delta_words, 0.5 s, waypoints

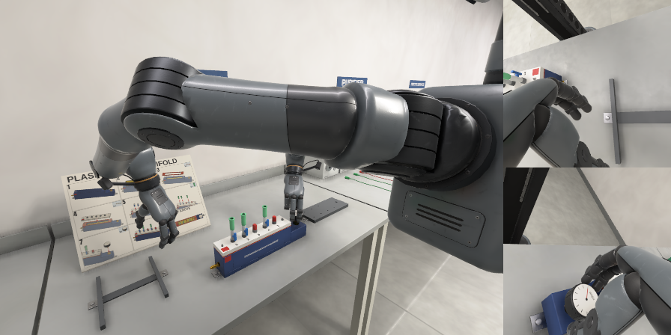R 151 403 724, -2 100 1, -22 1 -98, 53, tips 17 12 124, 27 81 124, 6 82 125, -13 40 67. L -283 357 545, -38 90 22, -84 -44 31, 72, tips 17 -2 124, 28 -91 125, 6 -91 125, -13 -41 67. Base. Camera 491, -1 30 95, 100 2 0

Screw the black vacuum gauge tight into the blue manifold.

R left 1 up 1 near 1 ccw 60 tipright 1t500499500i500500500m500500500r500500500 L right 0 tipaway 0 open 1t500500500i500500500m500500500r500500500 B500500500
